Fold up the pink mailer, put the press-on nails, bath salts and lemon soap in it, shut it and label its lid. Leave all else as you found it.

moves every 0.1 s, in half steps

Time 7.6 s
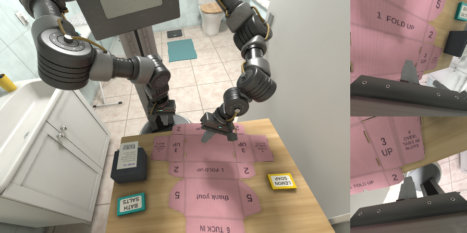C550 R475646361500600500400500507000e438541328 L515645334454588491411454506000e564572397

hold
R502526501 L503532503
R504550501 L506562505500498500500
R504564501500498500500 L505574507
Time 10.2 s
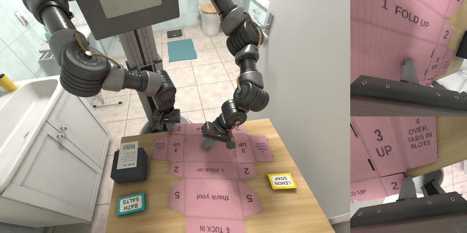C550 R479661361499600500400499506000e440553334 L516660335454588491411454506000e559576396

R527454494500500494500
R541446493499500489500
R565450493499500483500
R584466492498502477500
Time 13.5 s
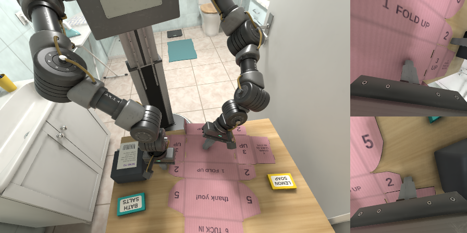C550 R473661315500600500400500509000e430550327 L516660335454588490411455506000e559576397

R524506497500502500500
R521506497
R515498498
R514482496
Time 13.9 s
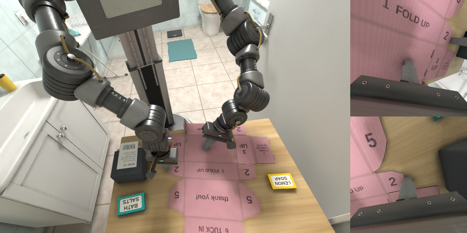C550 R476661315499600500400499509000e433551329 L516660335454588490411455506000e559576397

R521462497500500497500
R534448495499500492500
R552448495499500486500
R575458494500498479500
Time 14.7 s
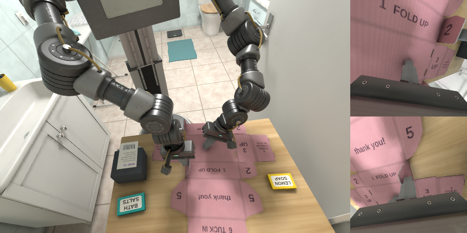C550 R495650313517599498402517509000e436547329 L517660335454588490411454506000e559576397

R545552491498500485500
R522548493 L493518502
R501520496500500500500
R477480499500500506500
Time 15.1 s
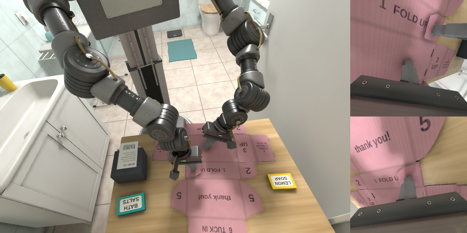C550 R503658312525597497404525509000e440554334 L517660335454588490411455506000e559576397

R451456502501500511500
R426446502502500515500e451438449
R414462510503500518500
R411480523503500518500
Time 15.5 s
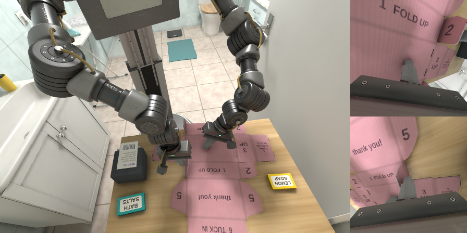C550 R490649314516599498402516509000e431544326 L517660335454588491411455506000e559576397

R416502544504500517500
R422516559502500513500
R427526571502500510500
R427530577501500508500e466516494
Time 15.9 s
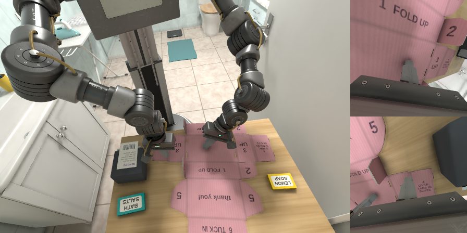C550 R475651325507600499401507509000e421544322 L517660335454588491411455506000e559576397

R429530578501500508500
R430530580503500508500
R435528571503500508500
R443524562502500507500
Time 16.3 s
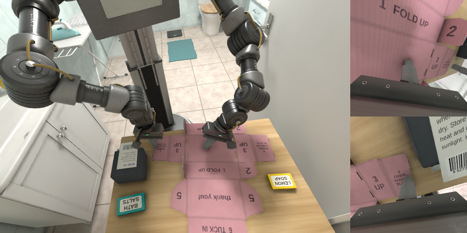C550 R461657341502600500400502509000e415549322 L517660335454588491411455506000e559576397

R460518542
R480510520
hold
hold
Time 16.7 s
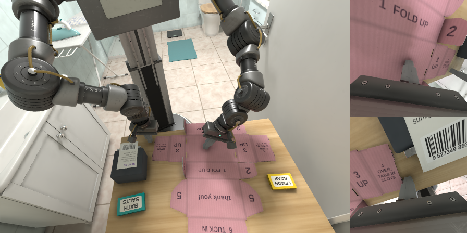C550 R455659347500600499400500509000e413552322 L517660335454589491411455506000e559576397

R503500497
hold
R502506491502496501500
R502510486502492501500
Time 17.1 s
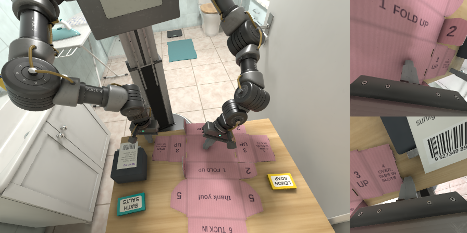C550 R456659346500600500400500508000e413552322 L517660335454588491411455506000e559576397

R503516487
R504518493
R511514496
R520506496
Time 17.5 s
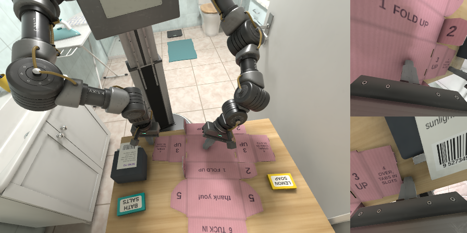C550 R456661345499600500400499506000e414553323 L517660335455589490411455506000e559576397

R522506496
R515504495
R515494495
R517478496e505480494
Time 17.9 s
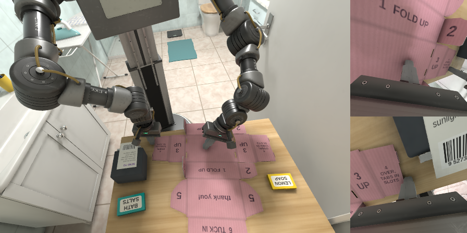C550 R457660345498600500400498506000e416553324 L517660335455589490411455506000e559576397

R522462496e508468491
R531452495e512462489
R545448494
R562450493
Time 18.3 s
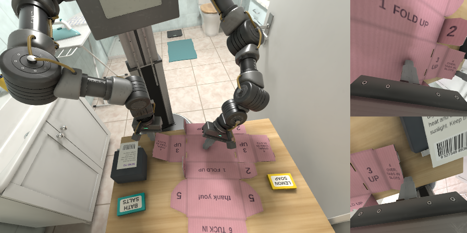C550 R461650345497600500400497506000e419546322 L517660335455589490411455506000e559576397

R579460492
R589478493
R576496492
R555510495498500496500
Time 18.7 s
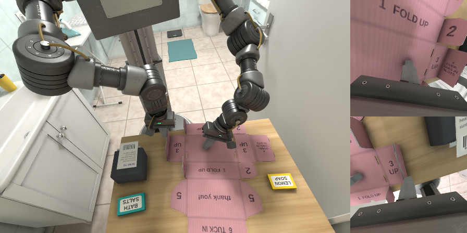C550 R476646344499600500400499506000e429542324 L516660335454588490411455506000e559576397

R500510497499500489500
R448512499498500477500
R415528500499500470500
R414544501499500467500e346540479
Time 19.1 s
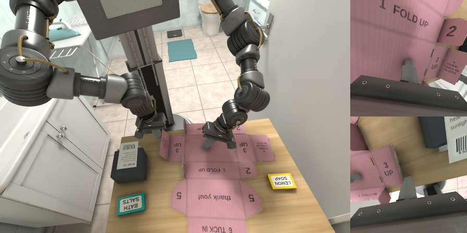C550 R468648345512599499401512505000e415545320 L516660335454588490411454506000e559576397

R432560502499500467500e357552500
R457562500499500467500e379554514
R503542497499500470500e423548518
R539516495500500473500e468534515
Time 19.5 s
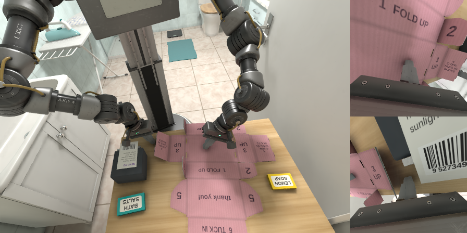C550 R461659345535594498406535505000e391555322 L516660335455589491411455506000e559576397

R545502494499500483500
hold
hold
R500500497
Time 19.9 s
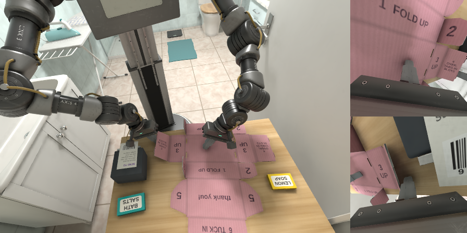C550 R465659345539592497408539505000e391557323 L516660335454588490411455506000e559576397

hold
hold
R522490496501500490500
R541474496499500480500
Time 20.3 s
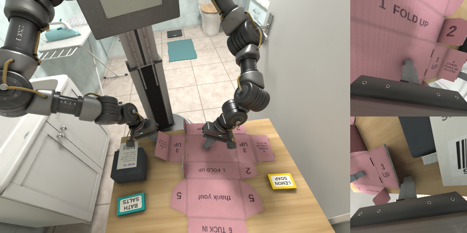C550 R467657345543590497410543505000e391557323 L516660335454588491411455506000e559576397

R549454495498500475500
R548442494500500476500
R553440494500500476500
R563446494500500479500e508490494
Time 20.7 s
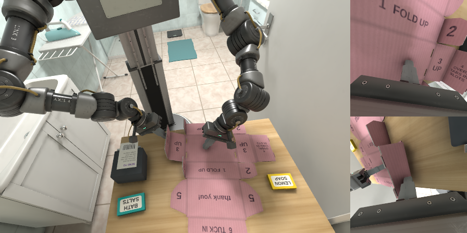C550 R476647344556583497417556505000e387556323 L516660335454589491411455506000e559576397

R569456494499500483500e529492494
R566462494499500489500
R530450497500500497500
R486432498502500504500
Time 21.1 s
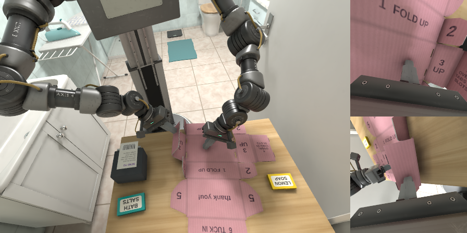C550 R487638344562578496422562504000e392553321 L516660335454588491411455506000e559576397

R460420497501500508500
R464422495502500510500e491420476
R505446488502500510500 L493510502
R550478480501500508500 L494500500500500500500
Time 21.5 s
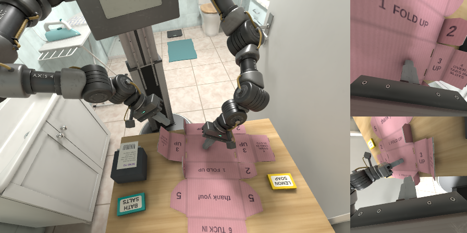C550 R482623343558581496419558505000e391539317 L516660335455589491411455506000e559576397

R591516476499502507500 L508482494497500497500
R610538474498502506500 L530466484494498492500
R611562480496504502500e611542528 L568466464488496484500
R601580485493504499500e599558539 L600478449483496477500
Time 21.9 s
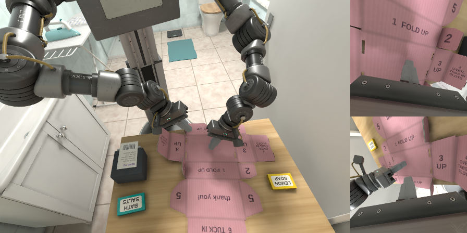C550 R505631338555583494417555505000e412542319 L525654330462591485408462507000e564574397

R594594487491506498500e593570549 L619488440480496472500
R594594484490506496500 L625490436478494467500
R588590484490506496500 L623492438478494467500
R580588488491506498500 L625492436478494467500
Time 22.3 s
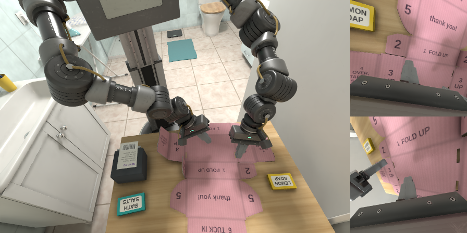C550 R523649335556582487418557505000e430556330 L550652318482594470402484507000e568568396

R551572494 L615498441480496472500
R521558497 L601504448480496474500
R500544497 L566524467487498481500
R496532499498500499500 L530538484494498489500
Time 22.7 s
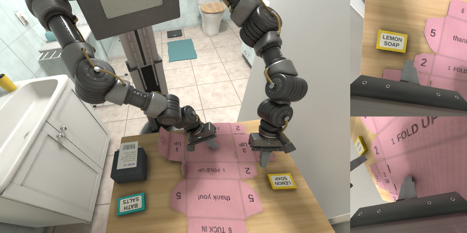C550 R528659334556581486418558505000e438565340 L567655309497592460400500506000e568565394

R496520499 L505532494
hold
hold
hold
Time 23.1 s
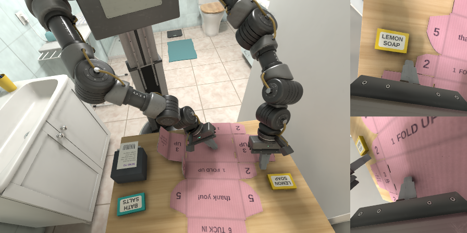C550 R528659334557581485419559505000e438566340 L568658309498591459400500506000e564566392

hold
hold
hold
L501506496
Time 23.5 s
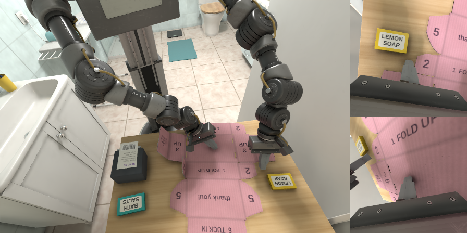C550 R528659334558580485419559505000e438566340 L567658309498591459400500506000e565567392

hold
hold
hold
L498514499
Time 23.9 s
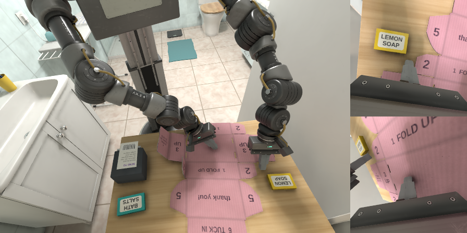C550 R528659334558580485419559505000e438566340 L567658309498591459400500506000e564567392

L494522498
L484520500
L479508497
L477508499
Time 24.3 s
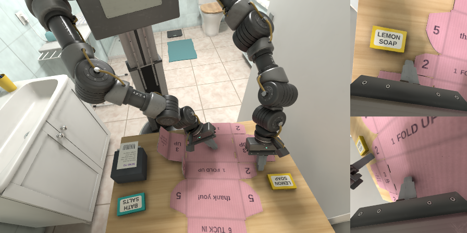C550 R528659334557581485419559505000e438566340 L565660309499591459400501505000e562568391

L480506498
L484492497
L486476498
L474456499499502507500
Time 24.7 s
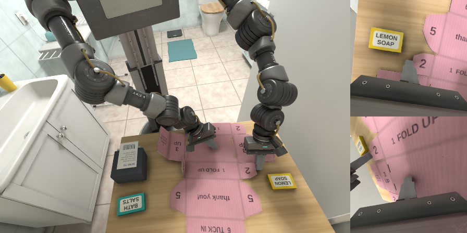C550 R528659334557581485419558505000e438566340 L564658309499591459400502505000e564568393

L460448500501502511500
L438454501503502518500
L415470503503502524500
L404498504505502528500
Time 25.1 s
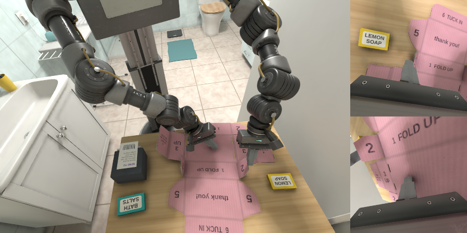C550 R528659334557581485419558505000e438566340 L551648310488591460401490506000e569566395

L411516502503500527500
L429536502503500524500
L445552502503500518500
L467552501501500511500
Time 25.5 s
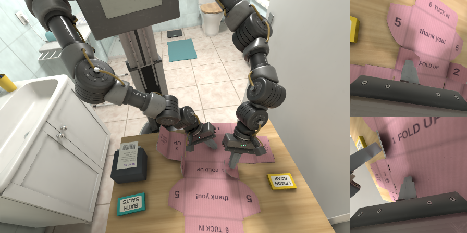C550 R528659334557581485419559505000e438566340 L539654310476589462403476505000e562570394

L487540499
L513500498500500497500
L534468498499500492500
L561450495499500486500e539478510
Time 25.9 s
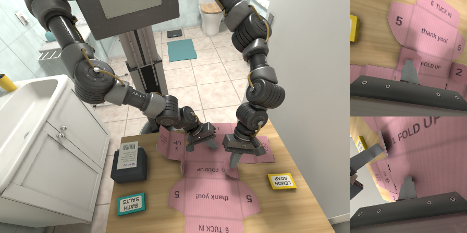C550 R528659334558580485419559505000e438566340 L541654310477589461403478506000e562571394

L575452494499500483500
L579468500502500483500
L575484512503500484500
L557504542511502488500
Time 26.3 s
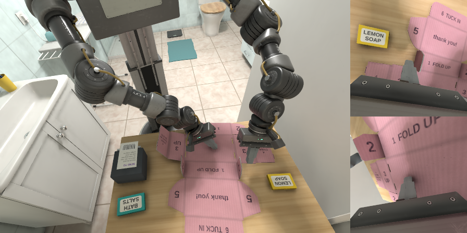C550 R528659334557581485419559505000e438566340 L556648312488592462401489506000e569566396

L542518571519502490500
L530526590524502491500
L529528592525500493500
L530528593525500493500
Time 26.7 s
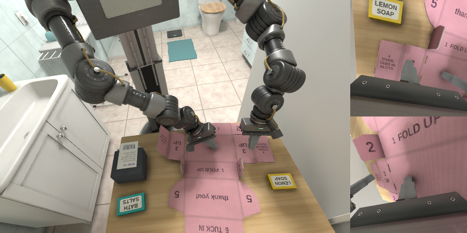C550 R528659334557581485419559505000e438566340 L562652329493597477400494505000e576566402

L530528593525502493500
L529528594525502493500
L530528593525502493500
L525524581524500494500
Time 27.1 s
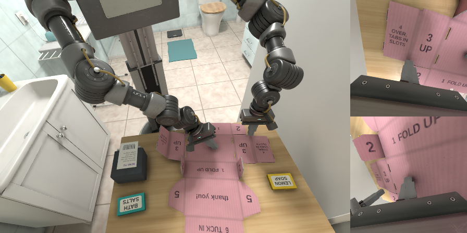C550 R528659334557581485419559505000e438566340 L568657349499600493400499506000e580567408

L521518564520500496500
L512512537
hold
hold
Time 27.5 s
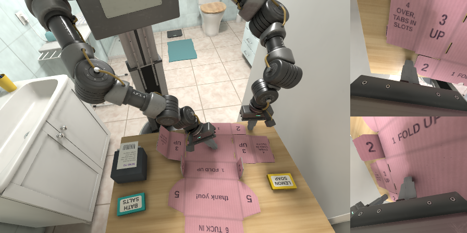C550 R528659334557581485419559505000e438566340 L570659355500600500400500505000e581567410

hold
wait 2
L501514496500504500500
L499524492500506500500
L490520494
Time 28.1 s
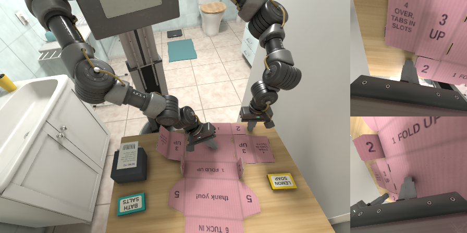C550 R528659334557581485419559505000e438566340 L570661355500600500400500508000e580568409

L481508497
L479508497
L483506498
L486492498
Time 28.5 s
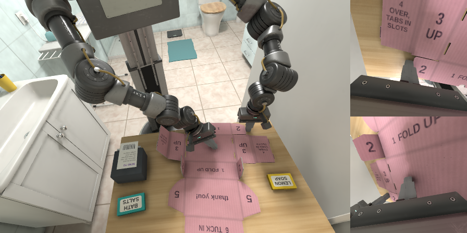C550 R528659334557581485419558505000e438566340 L567661355501600500400501508000e579568409

L486474498
L476454497500500506500
L462448498501500511500e519466490
L438454498501500517500e518462486
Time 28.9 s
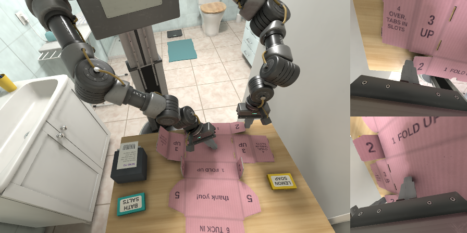C550 R528659334557581485419558505000e438566340 L565655355500600500400500508000e582564409

L418470500503502524500e510468485
L402496502503502530500e499486486
L414516504502500528500e494502492
L429534505502500525500
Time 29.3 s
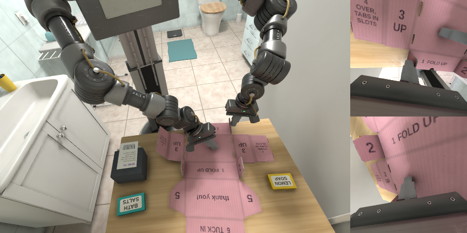C550 R528659334557581485419559505000e438566340 L548650356483599502402483508000e583561406

L446550504501500520500
L466552502
L486538498
L511500496500500497500
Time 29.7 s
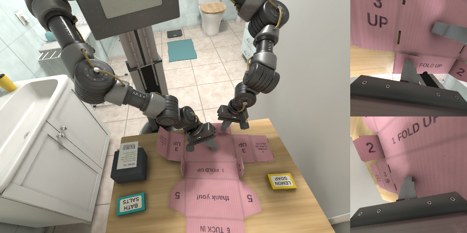C550 R528659334557581485419558505000e438566340 L540659357475597502404475508000e579566406

L537464495498500493500
L566448491499500486500
L580452493499498483500
L578468493500494482500
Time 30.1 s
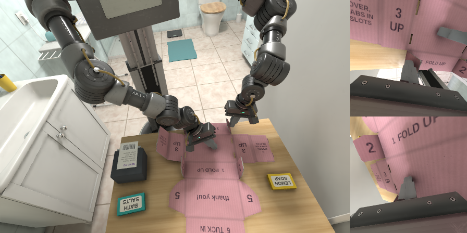C550 R528659334557581485419558505000e438566340 L550650356483599501402483508000e584560407

L561482500502484486500
L538492512504464490500
L517498523505444494500e518492521
L505502534507432495500e517496523
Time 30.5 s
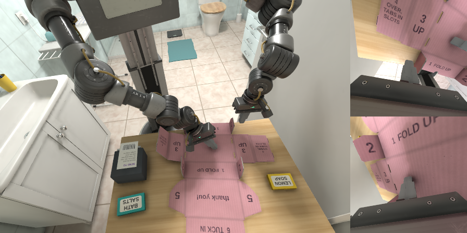C550 R528659334557581485419558505000e438566340 L558648357490600500401490491000e587557410

L501500535507426498500e516500527
L501500535507422498500e517498526
L506502532507422498500e514498523
L522502517507430498500e511498518
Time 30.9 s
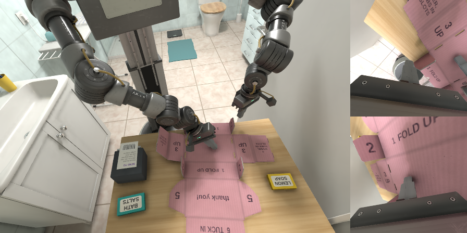C550 R528659334557581485419558505000e438566340 L559647365492600500418494443000e591556415

L540502497506438500500
L547502480504440498500
L535502478504440498500
L490502494504440498500e495498488
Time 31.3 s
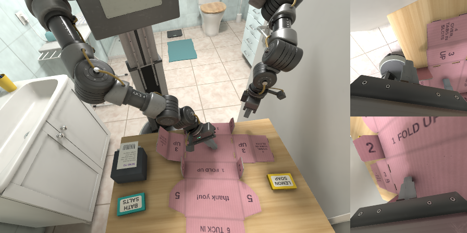C550 R528659334557581485419558505000e438566340 L566647364493600500456497410000e591557416

L444502515504444498500e495496488
L421502527503452497500e493498486
L431502524501464498500e491506489
L458502514503478500500
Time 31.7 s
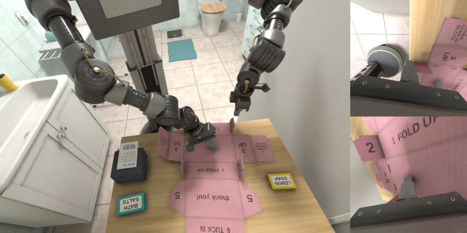C550 R528659334557581485419559505000e438566340 L554647368495600500488499401000e590556414

hold
hold
L501502498
hold
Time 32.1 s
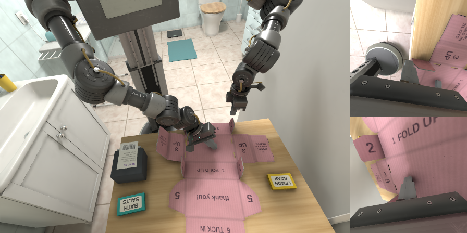C550 R528659334557581485419558505000e438566340 L552647369495600501492500400000e590557413

L499504492
L494506479500498500500
L494504471500496500500
L497502470
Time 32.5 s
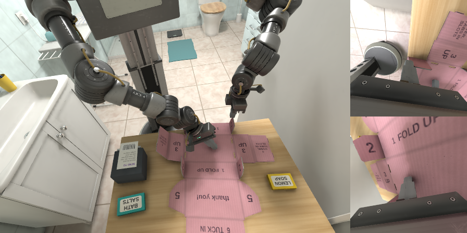C550 R528659334557581485419558505000e438566340 L551648366495600501494501400000e588557411

L499494470
L500486460e491480471
L498482445e487470460
L499486435e480474456
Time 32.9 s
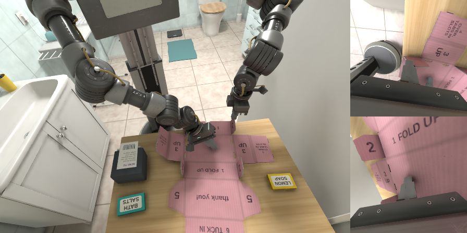C550 R528659334557581485419558505000e438566340 L550644359495600501494501400000e586554405

L495494427
L496506425
L498514429
L500522439
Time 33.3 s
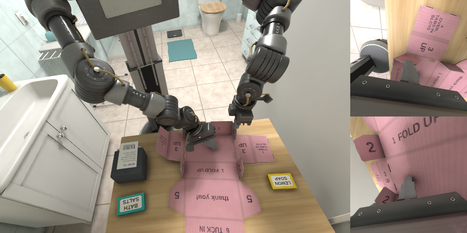C550 R528659334557580485419559505000e438566340 L549642346495600501494500400000e579551396

L500524452
L500524463
L501508477499500504500
L504482493501500508500
